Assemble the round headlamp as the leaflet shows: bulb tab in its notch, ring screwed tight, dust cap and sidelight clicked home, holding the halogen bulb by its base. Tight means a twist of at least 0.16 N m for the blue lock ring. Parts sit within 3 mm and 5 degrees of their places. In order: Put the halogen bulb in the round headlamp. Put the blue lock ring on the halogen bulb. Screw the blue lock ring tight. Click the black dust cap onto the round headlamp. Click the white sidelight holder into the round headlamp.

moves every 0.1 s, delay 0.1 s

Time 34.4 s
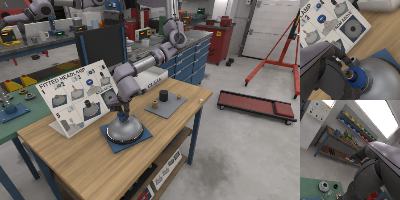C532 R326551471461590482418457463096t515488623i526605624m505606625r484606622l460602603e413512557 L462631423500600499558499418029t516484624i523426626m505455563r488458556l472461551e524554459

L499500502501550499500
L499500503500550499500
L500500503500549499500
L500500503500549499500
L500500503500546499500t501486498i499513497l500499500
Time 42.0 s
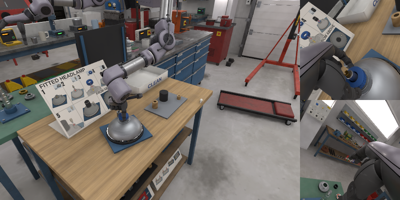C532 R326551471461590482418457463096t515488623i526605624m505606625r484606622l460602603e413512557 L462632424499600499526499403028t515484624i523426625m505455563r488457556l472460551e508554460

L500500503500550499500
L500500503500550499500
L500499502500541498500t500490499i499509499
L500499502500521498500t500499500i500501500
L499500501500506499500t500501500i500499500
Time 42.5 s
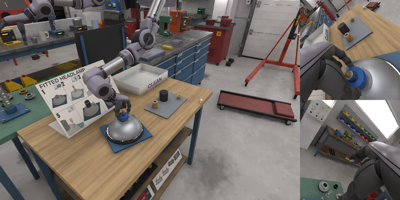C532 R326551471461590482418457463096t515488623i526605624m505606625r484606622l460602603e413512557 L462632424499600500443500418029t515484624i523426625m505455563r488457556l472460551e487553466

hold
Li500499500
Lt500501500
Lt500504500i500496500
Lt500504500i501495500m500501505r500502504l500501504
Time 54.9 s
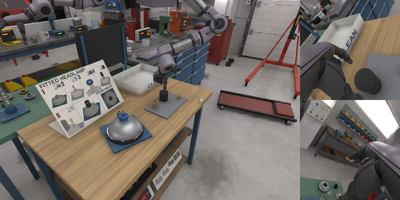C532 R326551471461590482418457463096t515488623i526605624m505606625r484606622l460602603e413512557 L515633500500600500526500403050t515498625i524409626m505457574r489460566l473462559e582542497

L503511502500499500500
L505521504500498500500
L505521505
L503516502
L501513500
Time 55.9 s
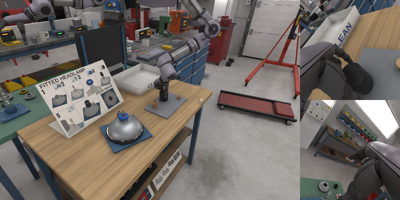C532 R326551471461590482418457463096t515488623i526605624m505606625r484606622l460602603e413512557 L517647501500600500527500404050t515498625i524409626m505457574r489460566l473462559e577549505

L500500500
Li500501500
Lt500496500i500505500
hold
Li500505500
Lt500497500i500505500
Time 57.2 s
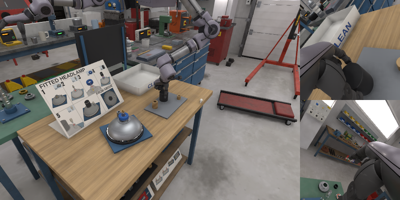C532 R326551471461590482418457463096t515488623i526605624m505606625r484606622l460602603e413512557 L517647501500600500527500404037t515491625i523421626m505457574r489460566l473462559e576549506

Lt502474496i498526493
Lt502471495i498527493m500500497r500500497l500500497
Lt503470494i498528492m500500497r500500497
Li498529492m500500497l500500498
Lt505471495m500500497r500500497l500500498
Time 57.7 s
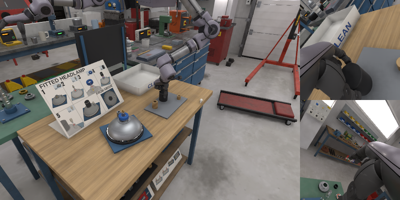C532 R326551471461590482418457463096t515488623i526605624m505606625r484606622l460602603e413512557 L517647501500600500527500404034t513489624i523423625m505457570r489460562l473462556e576549506

Lm500500497r500500497l500500498
hold
Lm500500497r500499497l500499498
hold
L500498499
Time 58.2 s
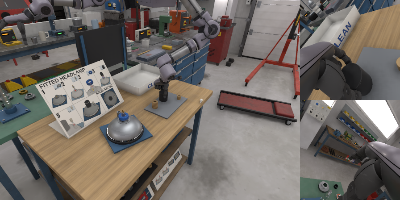C532 R326551471461590482418457463096t515488623i526605624m505606625r484606622l460602603e413512557 L517647501500600500527500404034t513489624i523424625m505457565r488459557l473462553e576549506

L499488498t506470494m500499498r500499499l500499498
L497476496500499500500
L491467486500498500500
L484464476500498500500
L479467469500498500500
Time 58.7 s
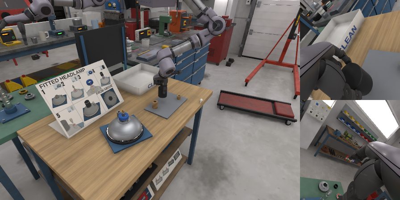C532 R326551471461590482418457463096t515488623i526605624m505606625r484606622l460602603e413512557 L514635497500600500529500404034t514489624i523423625m505456563r488458556l472460551e580544498

L477470466501498500500
L475473464501498501500
L473475462500498501500
L473477462500498500500
L473479461500498500500
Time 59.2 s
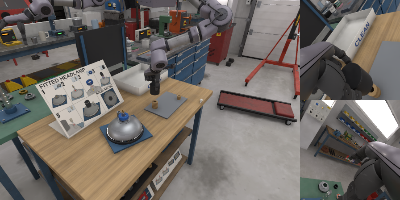C532 R326551471461590482418457463096t515488623i526605624m505606625r484606622l460602603e413512557 L500620478500600500533500405034t514489624i523423625m505456563r488458556l472460551e574530466

L472481460500498500500
L472482460500498500500
L472483460500498501500
L472485459500498501500
L472487460500498500500
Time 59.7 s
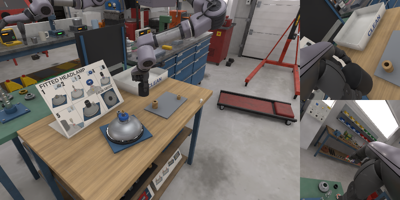C532 R326551471461590482418457463096t515488623i526605624m505606625r484606622l460602603e413512557 L485609455500600500536500407034t514489624i523423625m505456563r488458556l472460551e561523449

L472489460500498500500
L472492459499498500500t506471495m500499500r500499500l500499500
L471495459499498500500
L471501460499498500500
L474508464499498499500
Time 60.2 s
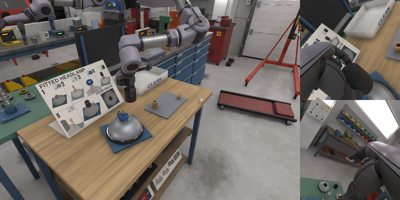C532 R326551471461590482418457463096t515488623i526605624m505606625r484606622l460602603e413512557 L469605433499600501540501408035t516489624i523423625m505455563r488457556l472460551e545538450

L482514475500498499500
L491516488
L498511496498499500500
hold
L501501500
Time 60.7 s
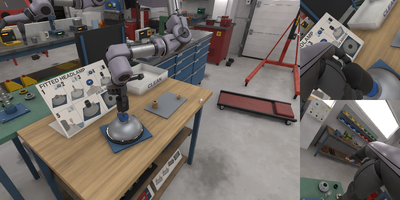C532 R326551471461590482418457463096t515488623i526605624m505606625r484606622l460602603e413512557 L462610424499600500542501409035t516489624i523423625m505455563r488457556l472460551e527547453

hold
L500502500
L499509500
L499517500t503470494
L499520500
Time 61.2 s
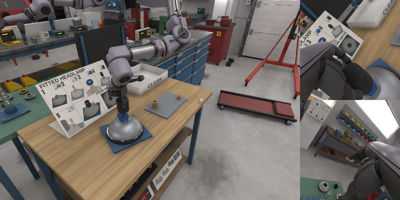C532 R326551471461590482418457463096t515488623i526605624m505606625r484606622l460602603e413512557 L462613423499600500542500409035t516489624i523423625m505455563r488457556l472460551e527548454

L499520500
L499519500
L500518500
L500515500
L500513499
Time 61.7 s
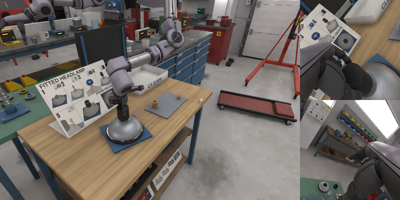C532 R326551471461590482418457463096t515488623i526605624m505606625r484606622l460602603e413512557 L462624424499600500542500409035t515489624i523423625m505455563r488457556l472460551e520552457

L500510500
L500507500
L500509501
L500508500
L501507500
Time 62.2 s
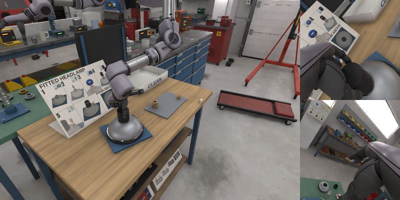C532 R326551471461590482418457463096t515488623i526605624m505606625r484606622l460602603e413512557 L462628424499600500542500409035t515488624i523423625m505455563r488457556l472460551e517553458

hold
Lt502472495
hold
L500506500
L500504500
L500501500
L500499500
L500498500500500500500
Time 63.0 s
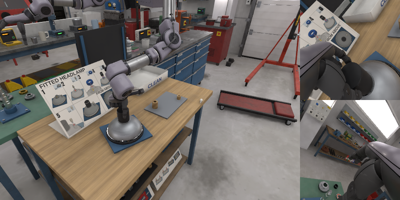C532 R326551471461590482418457463096t515488623i526605624m505606625r484606622l460602603e413512557 L462627424500600500542500409034t514488624i523422625m505455563r488457556l472460551e517553458

L500498499
L500498499
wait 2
Lt502485499i499515498
Lt501500500i500501500
Lt500501500i500499500
hold
Lt500501500
Li500500499
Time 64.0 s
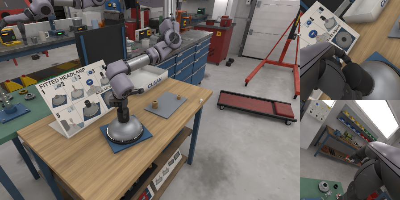C532 R326551471461590482418457463096t515488623i526605624m505606625r484606622l460602603e413512557 L462627423500600500542500409038t514490624i524420626m505455563r488457556l472460551e518553458

Lt500505500i500496500m500500501
Lt501506500i501492500m500501505r500502504l500502504
Lt501504500m500500506r500503506l500501504
Li500497500m500500506r500503507l500501504
L500494500m500500505r500501506l500501504
L500484500t500499500m500501505l500501504
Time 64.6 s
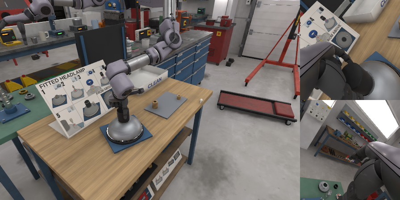C532 R326551471461590482418457463096t515488623i526605624m505606625r484606622l460602603e413512557 L462627423500600500542500409047t515496624i524412625m505455569r489460562l473461555e518553458

L500478500l500501503
L500477500r500500501
L500482500
hold
L500499501
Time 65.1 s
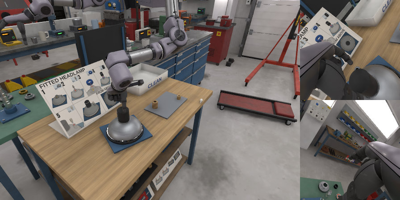C532 R326551471461590482418457463096t515488623i526605624m505606625r484606622l460602603e413512557 L462616423500600500542500409046t515495624i524413626m505456574r489460566l473462559e524550455

hold
L500500500
B497499503
B490496512
B479492524
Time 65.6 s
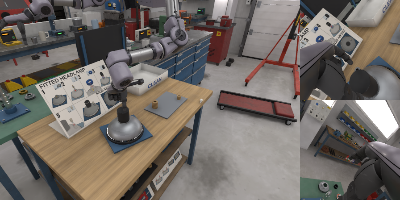C532 R326551471461590482418457463096t515488623i526605624m505606625r484606622l460602603e413512557 L462616424500600500543500410046t515495624i524413626m505456574r489460566l473462559e525550455

B467488537
B457484548
B451481556
B446478562
B443476566
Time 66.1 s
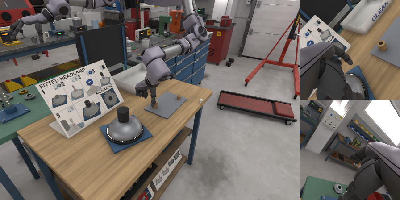C532 R357551460464590476424457451096t515488623i526605624m505606625r484606622l460602603e430512558 L499616434500600500556500417046t515495624i524413626m505456574r489460566l473462559e556550475

B441475568
B441476567
B445478562
B450480557
B458483549
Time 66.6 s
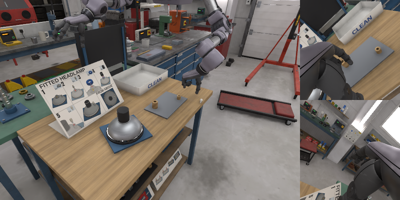C532 R411551454471590468439457433096t515488623i526605624m505606625r484606622l460602603e457512567 L555616464500600500575500434046t515495624i524413626m505456574r489460566l473462559e599550517

B468487538
B476491528
B488496514
hold
hold
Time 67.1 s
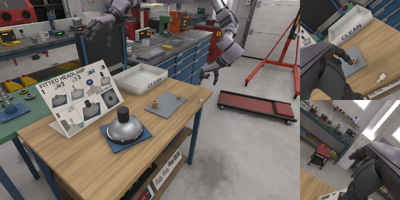C532 R439552456475590465448457426096t515488623i526605624m505606625r484606622l460602603e469512573 L580616485500600500583500444046t515495624i524413626m505456574r489460566l473462559e617550543

hold
hold
hold
hold
L501502503496496503500t500497500i500504500
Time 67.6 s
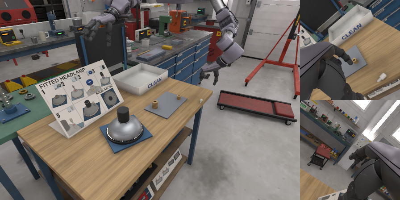C532 R438551455475590464448457426096t515488623i526605624m505606625r484606622l460602603e469512573 L579616484500600500583500444046t515495624i524413626m505456574r489460566l473462559e617550543

L502507508491492507500t500494500i499507500
L504520516487489510500t500491500i499510500
L503533521485487512500t500490500i499511500
L503542525484486513500t500491500i499511500
L503544525484486513500t500492500i499505500
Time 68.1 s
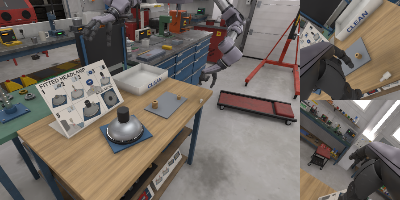C532 R438551455476590465448457426096t515488623i526605624m505606625r484606622l460602603e469512573 L580627490486597479591504459029t515485624i523425626m505456574r489460566l473462559e632547555

L503543523484486513500t500497500
L504540521485486512500t500496499i499508498r500500499
L504528515488489509500t500501500i500502500r500500501
L502516509491492506500t500498500
L501506503495496503500t501494499i500503499r500499500
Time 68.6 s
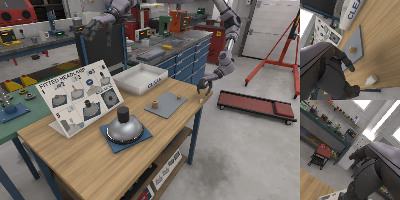C532 R438551455475590465448457426096t515488623i526605624m505606625r484606622l460602603e469512573 L581645500476584451597516479020t515479624i522432625m505456574r489460566l473462559e635552571

Lt501483497i499515496m500500497r500500497l500500498
Lt500499500i500499500m500500501r500500499l500500501
Lr500500501
L500502500
L500511499r500500501
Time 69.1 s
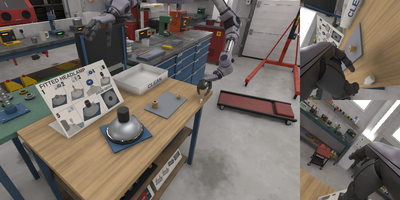C532 R438551455475590464448457426096t515488623i526605624m505606625r484606622l460602603e469512573 L581646500476582448597517481015t515475624i522433625m505456574r489460566l473462560e634552572

L500519499
L499519500
L500516500
L500513500
L500511500
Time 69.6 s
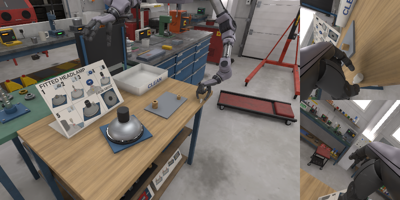C532 R438551455475590464448457426096t515488623i526605624m505606625r484606622l460602603e469512573 L581655500475582448597517481018t515476624i522431625m505456575r489460566l473462560e627557570

L500506500
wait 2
Lt500499500
Lt500496500i500503500
hold
Lt500496500i500503500
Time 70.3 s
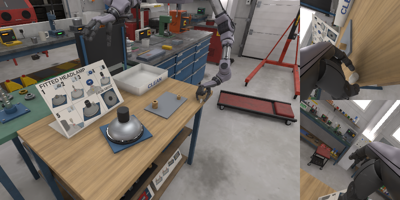C532 R438551455475590464448457426096t515488623i526605624m505606625r484606622l460602603e469512573 L581657500476582448597517481016t515475624i522432625m505456575r489460566l473462560e624559569

Lt500497500i500503500
Lt500497500i500503500
Lt500497500i500503500
Lt500497500i500503500
Lt500497500i500503500
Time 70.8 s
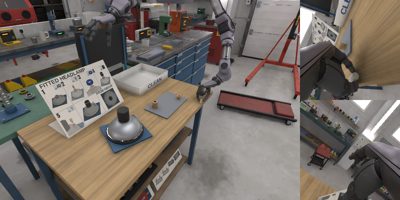C532 R438551455475590464448457426096t515488623i526605624m505606625r484606622l460602603e469512573 L581657500476582448597517481009t515470624i522437625m505456575r489460566l473462560e624559569

Lt500497500i500503500
Lt500497500i500504500
Lt500498499i500502499
Lt501492498i500508497m500500497r500500498l500500498
Lt502486495i499514494r500500497
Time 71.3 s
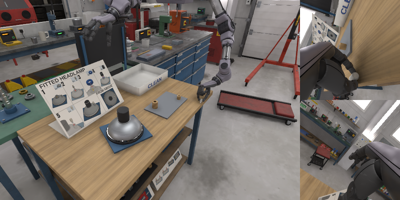C532 R438551455475590464448457426096t515488623i526605624m505606625r484606622l460602603e469512573 L581657500476582448597517481005t515467624i522439626m505456575r489460566l473462560e624559569

Lt502485495i499514495m500500497r500500497l500500497
Lt502485495i499515495m500500497r500500497
Lm500500497r500500497l500500498
Li499515494m500500497r500500497l500500498
Lt504486495m500500497r500500497l500500498
